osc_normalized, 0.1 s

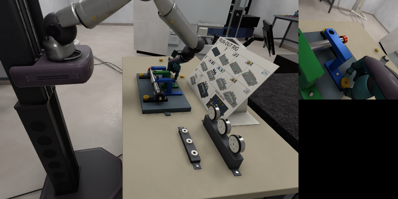R 580 93 912, -1 -1 -100, -35 94 -1, 8, tips 7 30 125, 21 63 125, 7 44 75, -9 40 68, -20 39 62. Base. Camera 240 -740 1331, 20 81 -55, 98 -22 4

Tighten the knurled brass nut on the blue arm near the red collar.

[0.000, 0.000, 0.000, 0.000, 0.000, 0.000, 1.00, 0.000, 0.000, 0.000, 0.000, 0.000, 0.000, 0.000, 0.000, 0.000, 0.000, 0.000, 0.000, 0.000, 0.000, 0.000, 0.000, 0.000, 0.000]
